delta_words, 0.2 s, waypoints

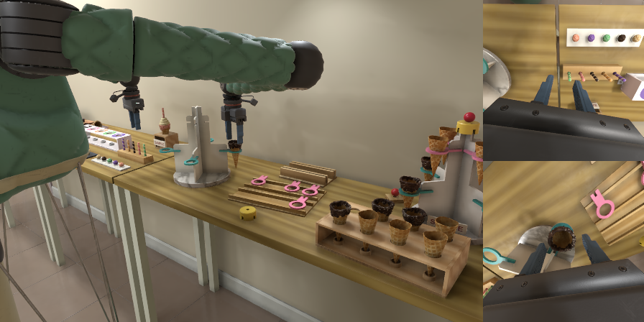R -44 393 1372, -1 100 -1, 54 -1 -84, 70. L -475 372 1562, 0 100 0, -60 0 80, 39. Base. Camera 555, -1 33 94, 100 4 0

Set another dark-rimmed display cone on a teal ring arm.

R right 10 up 24 near 19 ccw 2 L right 0
